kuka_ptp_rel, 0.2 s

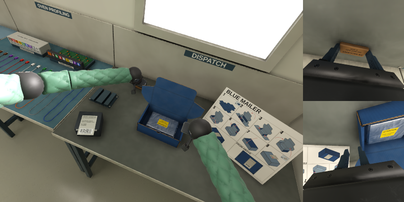R joints 45 43 -61 102 38 -68 42, 840 -213 115, 49 9 -86, -19 98 0, 28. L joints 53 25 -62 61 35 -59 45, 1036 230 15, 50 6 -87, -13 99 0, 80. Torso joints 899. Base. Camera 321 -195 808, 61 27 -74, 53 -84 13

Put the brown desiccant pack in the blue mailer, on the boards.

L: GRIP(77.1)
